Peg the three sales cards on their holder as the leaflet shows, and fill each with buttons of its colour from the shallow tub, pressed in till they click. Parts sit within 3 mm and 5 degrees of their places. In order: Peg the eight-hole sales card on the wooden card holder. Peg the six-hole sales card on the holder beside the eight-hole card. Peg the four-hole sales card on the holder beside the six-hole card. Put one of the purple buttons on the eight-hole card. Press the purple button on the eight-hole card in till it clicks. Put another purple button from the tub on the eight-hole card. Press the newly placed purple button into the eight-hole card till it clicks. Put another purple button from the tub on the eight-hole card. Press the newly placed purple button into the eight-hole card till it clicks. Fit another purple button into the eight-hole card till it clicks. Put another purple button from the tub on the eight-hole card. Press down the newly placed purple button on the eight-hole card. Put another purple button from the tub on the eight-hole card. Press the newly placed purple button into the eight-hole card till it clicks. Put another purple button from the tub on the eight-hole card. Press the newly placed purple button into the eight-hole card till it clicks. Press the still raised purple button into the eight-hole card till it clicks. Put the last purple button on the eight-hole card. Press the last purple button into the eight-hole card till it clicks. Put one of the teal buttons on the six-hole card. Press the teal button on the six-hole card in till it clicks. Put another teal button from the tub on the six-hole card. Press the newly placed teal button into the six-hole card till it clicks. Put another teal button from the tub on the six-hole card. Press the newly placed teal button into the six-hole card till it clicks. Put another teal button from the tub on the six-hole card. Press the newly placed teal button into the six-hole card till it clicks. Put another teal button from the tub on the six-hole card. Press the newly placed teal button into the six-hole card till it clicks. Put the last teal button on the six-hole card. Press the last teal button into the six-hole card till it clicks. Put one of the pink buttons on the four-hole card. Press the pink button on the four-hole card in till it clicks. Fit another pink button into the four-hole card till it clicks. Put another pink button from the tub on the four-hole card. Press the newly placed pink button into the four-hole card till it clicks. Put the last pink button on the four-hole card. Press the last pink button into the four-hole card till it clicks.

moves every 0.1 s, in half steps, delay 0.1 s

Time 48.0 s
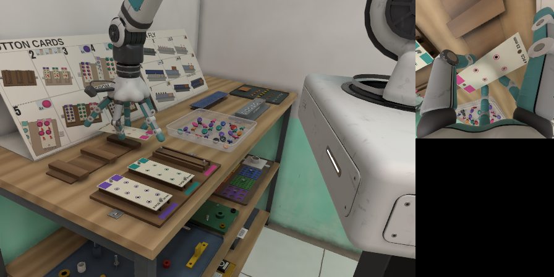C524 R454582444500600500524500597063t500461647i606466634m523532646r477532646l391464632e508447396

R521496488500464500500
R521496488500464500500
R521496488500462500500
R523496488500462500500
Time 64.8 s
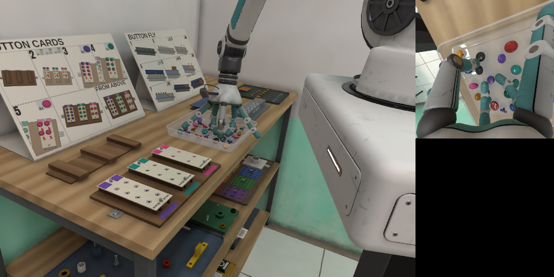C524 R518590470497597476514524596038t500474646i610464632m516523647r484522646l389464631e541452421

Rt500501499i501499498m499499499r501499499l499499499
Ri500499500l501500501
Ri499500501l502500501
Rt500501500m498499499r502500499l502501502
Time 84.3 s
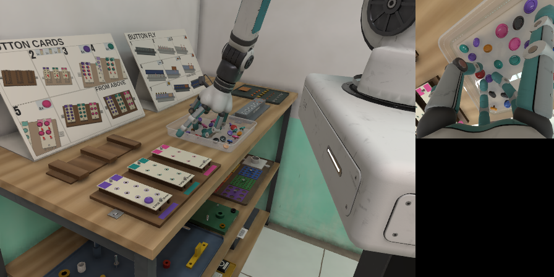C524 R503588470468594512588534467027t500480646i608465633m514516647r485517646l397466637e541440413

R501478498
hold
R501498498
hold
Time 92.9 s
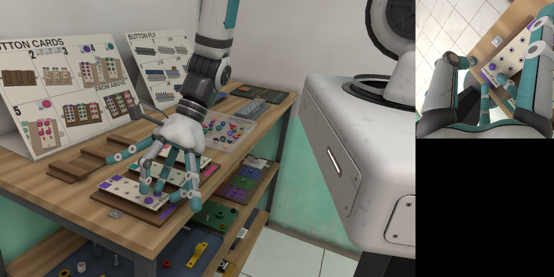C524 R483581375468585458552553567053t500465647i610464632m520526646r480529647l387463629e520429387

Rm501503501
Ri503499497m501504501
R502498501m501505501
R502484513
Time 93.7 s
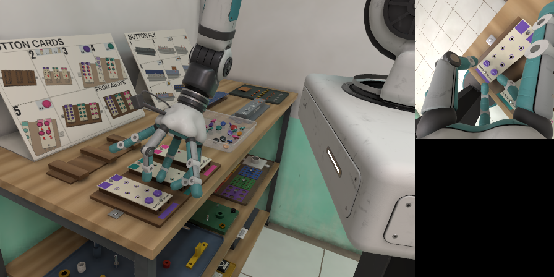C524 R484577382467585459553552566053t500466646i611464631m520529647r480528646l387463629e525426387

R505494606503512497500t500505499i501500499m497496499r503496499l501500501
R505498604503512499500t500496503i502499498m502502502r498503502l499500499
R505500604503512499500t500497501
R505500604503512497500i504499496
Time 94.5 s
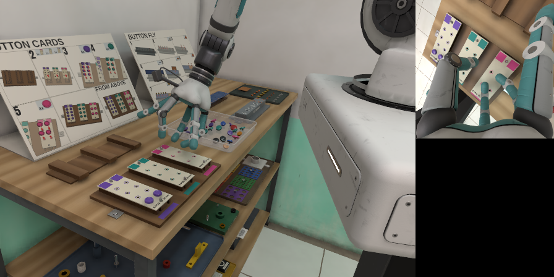C524 R485576428463587468566549557048t500468646i609465633m519526647r481526647l388464630e533433403

R505498604503512497500l499500499
R505498604503512497500
R504500602503512497500
R504502602503512499500
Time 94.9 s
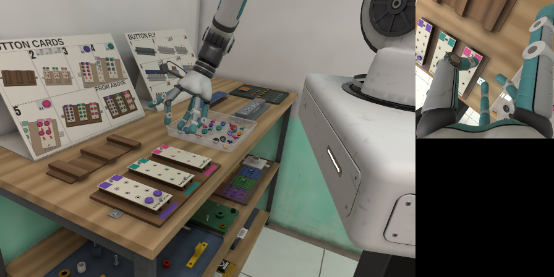C524 R486576450463589472572546552049t500468646i609465633m519526647r481526647l389464631e536440411

R505506600503512499500
R504512587503512497500
R504520568503510499500
R503524543
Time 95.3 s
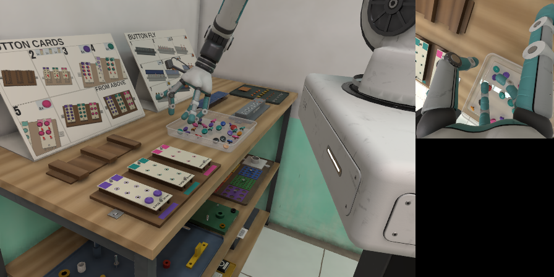C524 R486578472462590476577544546049t500468646i609465633m519526647r481526647l389464631e537450418

R502524521
R501514504
hold
hold
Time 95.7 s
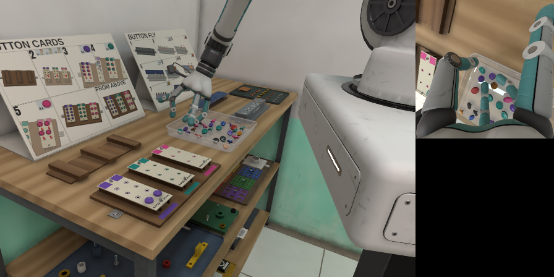C524 R487583478462590477578544544049t500468646i609465633m519526647r481526647l389464631e537457422

hold
R497512497
R494524494503498499500
R494524494
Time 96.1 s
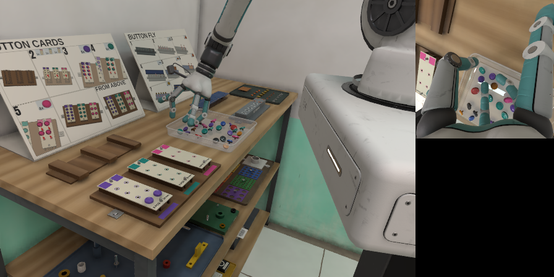C524 R486584478462590478578544544049t500468646i609465633m519526647r481526647l389464631e537458422

R499514497t500501501m499498500r501498500
R503508499t500500501m499499499r501499499
R506504500t500502499i502499498m498497499r502497499l500500499
R506502500t500502500i504499496m499499500r501498500l498499498
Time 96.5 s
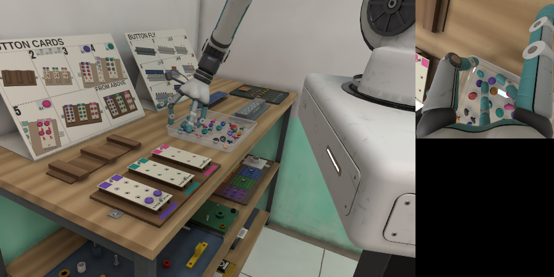C524 R486588477462590478578543546047t500468647i609465633m518525646r482525646l389464631e536460423

R506500502t500505499m497496500r503496500
R506500502t500508500m496494500r504494500
R506502500t500510500m494492500r506492500
Rt500500499i503499497m500499500r500499500
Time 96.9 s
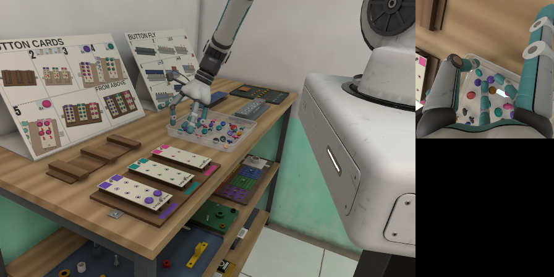C524 R486589478462590478578543546038t500473646i609465633m516522646r484522647l388464630e536461423

Rt500498499i501499498m500501499r500501499l502501502
Ri500499500l503501503
Rt500503500i499500500m497498499r503498499l504501503
Rl503501503
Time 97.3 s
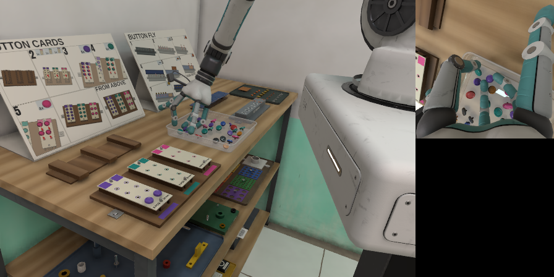C524 R487589478462590478578543546035t500474645i608465634m516520646r484520646l389464631e536461424

Rt500503500m497498500
Ri497501502l503501503
Rl502501501
Rl501500501
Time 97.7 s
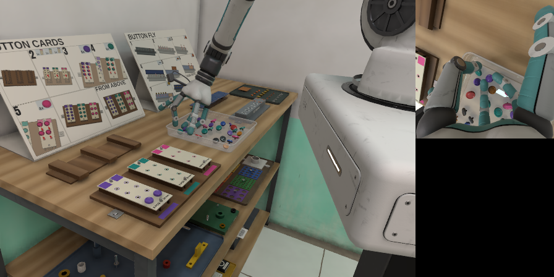C524 R487589478462590478578543546030t500478646i607465634m515518646r485518646l392465633e536461424

Ri498501502
Rl502501502
Rl501500500
Rl500500499
R501496498l498499498
Rl502501501
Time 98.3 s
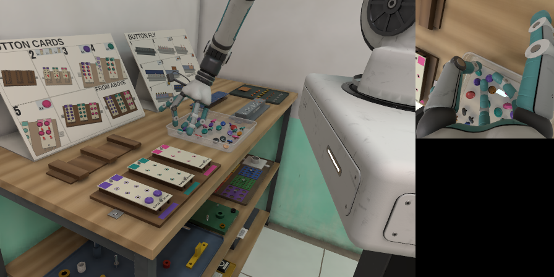C524 R487589478462590478578543546030t500478645i604466637m515518646r485518646l395466635e536461424

R501492498
R501488498
R503478499
R503470499
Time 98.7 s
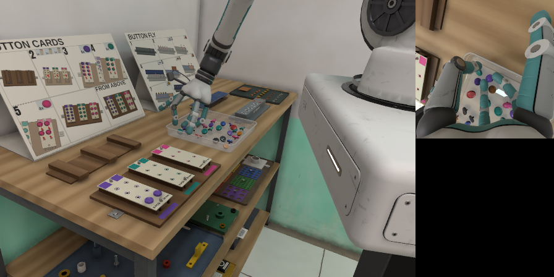C524 R487588478462590478578543546030t500478645i604466637m515518646r485518646l396466636e536460423

R501474498
R501488496
hold
hold
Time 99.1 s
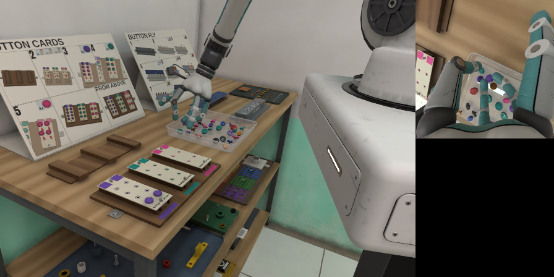C524 R487584478462590478578543546030t500478645i604466637m515518646r485518646l397466636e537457422

hold
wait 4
R500476487
R498458474499496502500
R495454448496482505500
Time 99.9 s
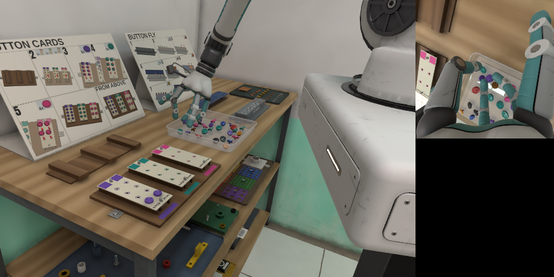C524 R486581477462590478578543546030t500478645i604466637m515518646r485518646l397466636e537456421

R492468426494470506500
R489480413494464506500
R489488407494464506500
R489494402491464508500
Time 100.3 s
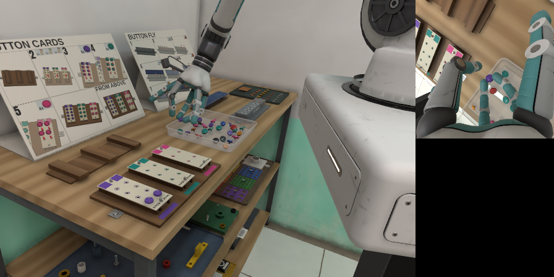C524 R485575461464588467564548560030t500478645i604466637m515518646r485518646l397466636e536448416

R487496402491464508500
R487498402492462506500
R489496402492464506500
R489496402490464505500
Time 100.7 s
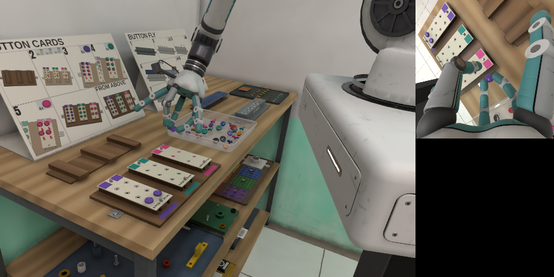C524 R482575440471584454544555572030t500478645i604466637m515518646r485518646l397466636e531444412

R487498402491464503500
R486498403491464503500
R487498402489464503500
R486498403489464503500
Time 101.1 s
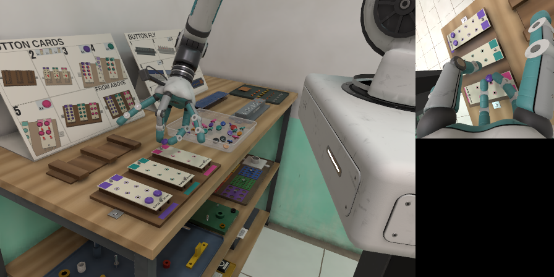C524 R479574419483580442522561576030t500478645i604466637m515518646r485518646l397466636e525442407

R486498403491464501500
R486498403491464501500
R486498403489464501500
R487502408490464499500
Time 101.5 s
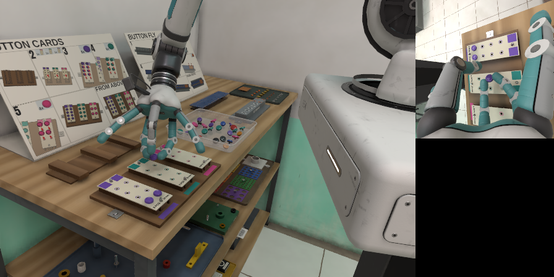C524 R476574398499575434501566575030t500478645i604466637m515518646r485518646l397466636e517442400

R488506412490464499500
R488512425490470499500
R491518441492478500500
R495522461496488499500
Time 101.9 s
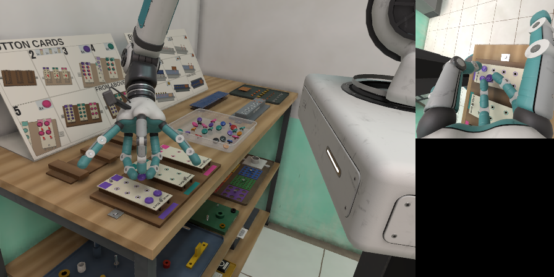C524 R474576381516570431484571569030t500478645i604466637m515518646r485518646l397466636e507444392

R498522479
R500514492
R501504498499500502500
hold
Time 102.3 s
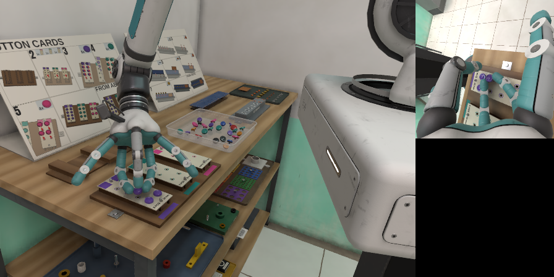C524 R473580376519570431482572567030t500478645i604466637m515518646r485518646l397466636e503448391

hold
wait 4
R502508501
R502514501
R502514501
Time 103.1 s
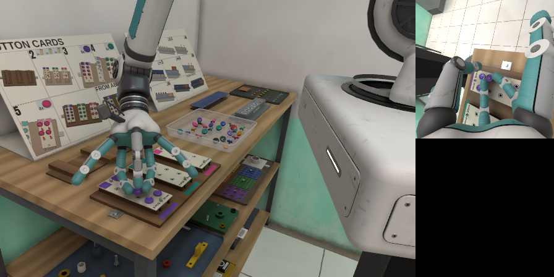C524 R473581377518570431482572567030t500478645i604466637m515518646r485518646l397466636e503449391

R501508503
R501504503
R501500503
Rt500499501i502499498m498501500r501501500l498499499
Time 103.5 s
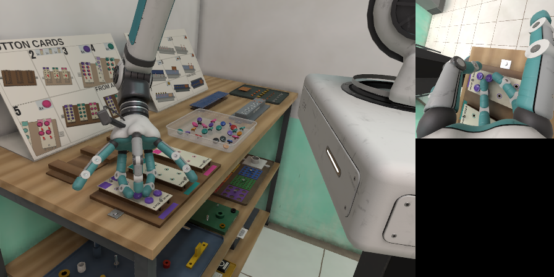C524 R473583377518569430482572567030t500478645i604466637m515518646r485517646l397466636e502450392

Rt500498501i506498495m499502500r500503500l495498496
R503498497t500493501i509497493m502506500r497506500l491497493
R504494495t500497500m500503500r500504500
R504492495t500495500m502506500r498506501
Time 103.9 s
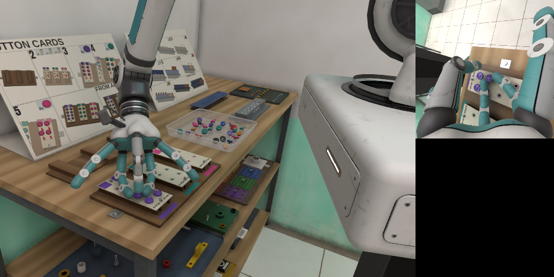C524 R473583377518570431482572567035t500474647i610464631m515519646r484519646l390464632e502450392

R504490495t500494500m504509501r496509501
Rt500492500m505508500r495508500
Rm504505500r496505500
hold
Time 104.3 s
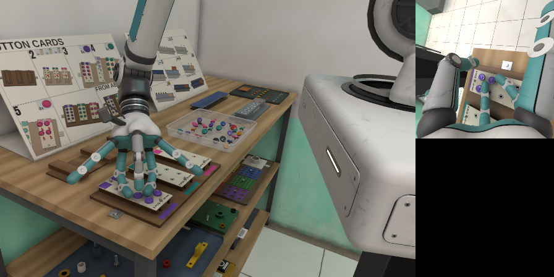C524 R474582376518570431482572567048t500468646i613463629m518526646r482526646l387463629e503449391

Rr498502501
R503496499m502502501r498502501
R503484497r498503501
R504474495m501501501
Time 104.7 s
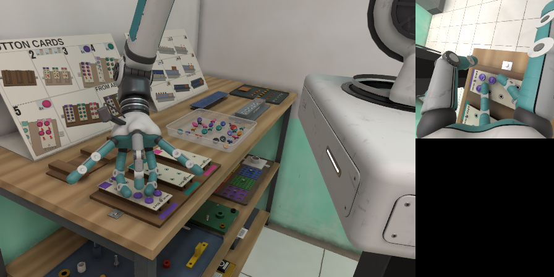C524 R474581376518570431482572567054t500465646i613463629m521528646r480528646l387463629e503449391

R501476496r500501500
R501486498502500501500m499500500r500499500
R496496492514500502500
R491500489525500506500
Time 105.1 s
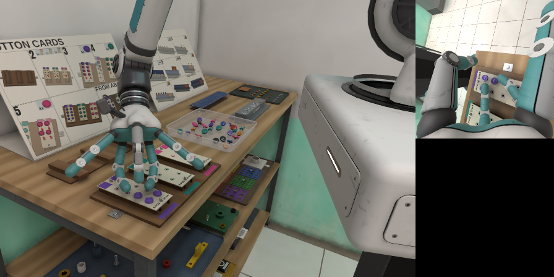C524 R474578375518571432482571568055t500465646i613463629m521529647r479529647l387463629e504445389

R490500484532500510500
R490502484534500511500m500499500
R490502486535500509500
R489504488531500508500
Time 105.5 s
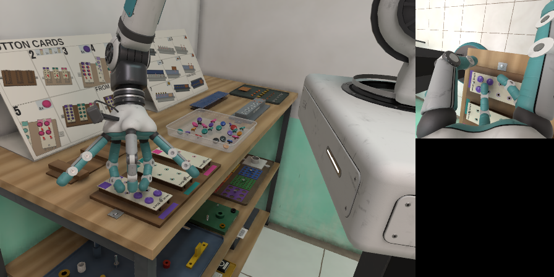C524 R471579373512587453477548585055t500465646i613463629m521529647r479528647l387463629e507435378

R494502492519500506500
hold
hold
hold
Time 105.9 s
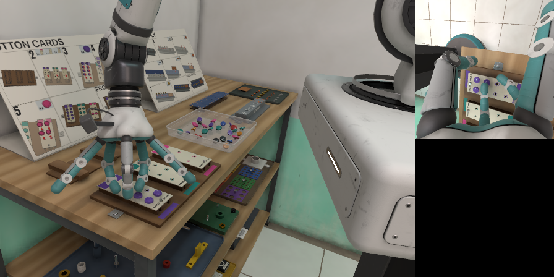C524 R470579372510591461476540588054t500465646i613463629m521528647r479528647l387463629e507433375

hold
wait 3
R501504503
R501508503
R500508500
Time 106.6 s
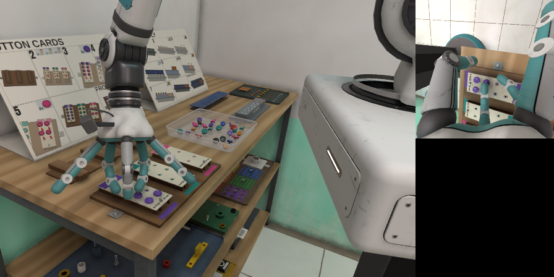C524 R470580372510591461476541588054t500465646i613463629m521528647r479528647l387463629e507433375

R500506500
R502508501
R502508501
R503506499r500501500
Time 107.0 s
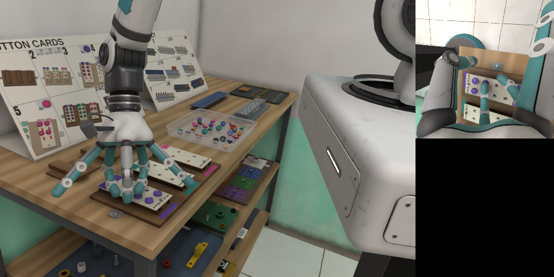C524 R469582372510591461476541588053t500465646i613463629m521528647r480527646l387463629e506434376

Rr500502501
Rr500503501
Rr500504502
R504498501
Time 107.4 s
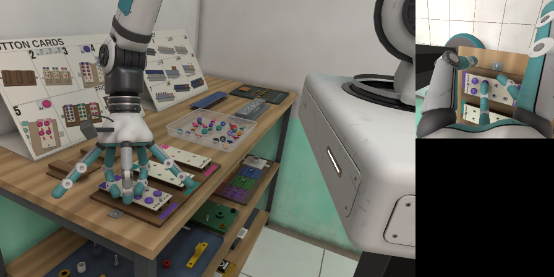C524 R469582372510592461476540588053t500465646i613463629m521528647r480526645l387463629e506435376

R510484514r499505502
R520470531500498500500t500501500m499498499r500502501
R533470561500490500500t500502499m498498499r501498499
R547478584498484499500t500510497i498501502m494492497r506491497l502501502
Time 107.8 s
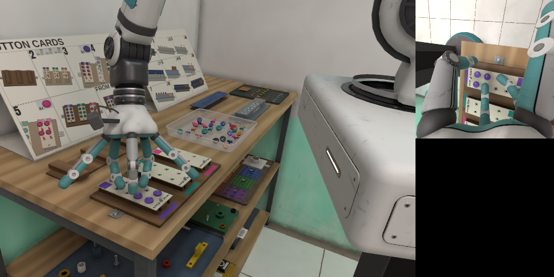C524 R472578377511592461475540588054t500465646i613463629m520528647r480529647l387463629e508433377

R551488598498482499500t500502500i500500499m499499500r501498499l500501500
R553494598500482500500t500506498i499500501m497495498r504495498l501500501
R555498599501480498500t500497502i501499499m502503501r498502501l499499499
R556498597501480498500l499499499
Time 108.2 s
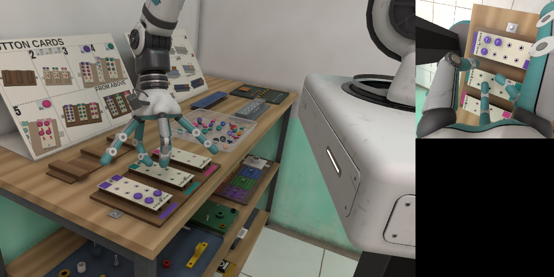C524 R483576397515591462464541584042t500471645i612464630m517523645r483524645l388464630e514432386

R553500598501482498500m502503502
R553500598501482498500
R553500598501482498500t500499500
R554500596500482500500
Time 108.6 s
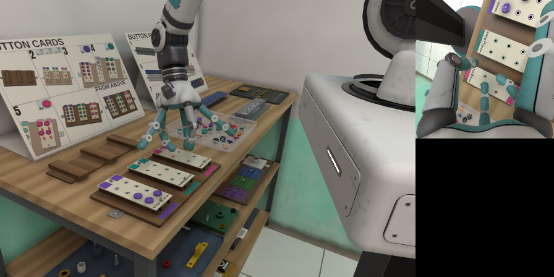C524 R494576418521591464453542578048t500468647i613463629m519526647r481526646l387463629e519436396

R554498596500482500500
R554498596501482498500
R552500596501482498500
R552500596501482498500
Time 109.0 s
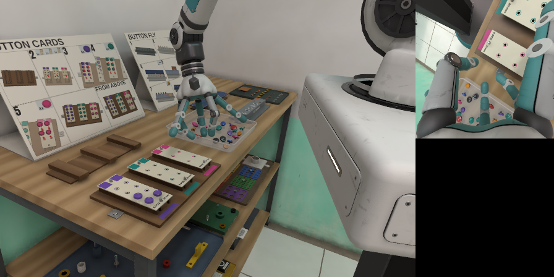C524 R505576439526590466444543571049t500468646i613463629m519526647r481526646l387463629e525441405

R552498596501482498500
R552498596501482498500
R552502596501482498500
R551506593503482499500
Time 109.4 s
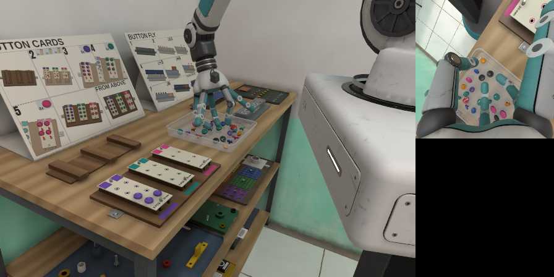C524 R516576460531590469435544563049t500468646i613463629m519526647r481526646l387463629e530448414

R546512581503484499500
R536520566500488500500
R523524541500494500500
R512524521
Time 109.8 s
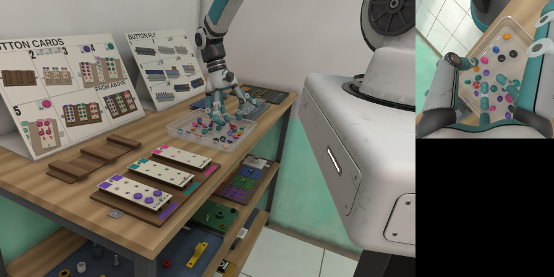C524 R525580477534590472430544556049t500468646i613463629m519526647r481526646l387463629e534458421

R505514506
hold
hold
hold
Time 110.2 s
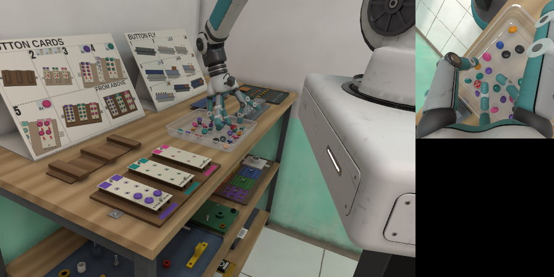C524 R526583479534590472430544556049t500468646i613463629m519526647r481526646l387463629e534462423

hold
hold
R501498496
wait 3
R499492497502506501500
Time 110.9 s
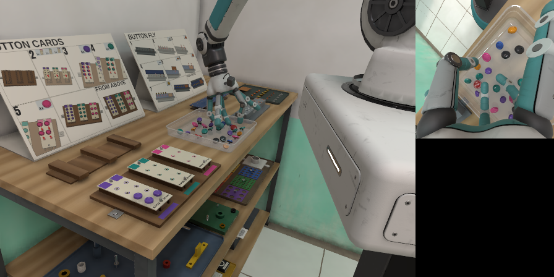C524 R526583479534590472430544556049t500468646i613463629m519526647r481526646l387463629e534462423

R498486499502516501500
R496484499501526503500
R496488501501532503500
R496490501503536503500
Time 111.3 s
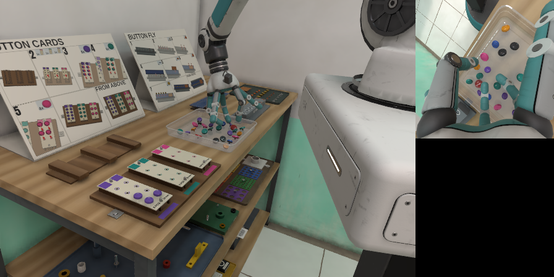C524 R524581479529590469438543565049t500468646i613463629m519526647r481526646l387463629e535461423

R493492502503538503500
R493492502503538503500
R493494502504536501500
R491494503504536501500
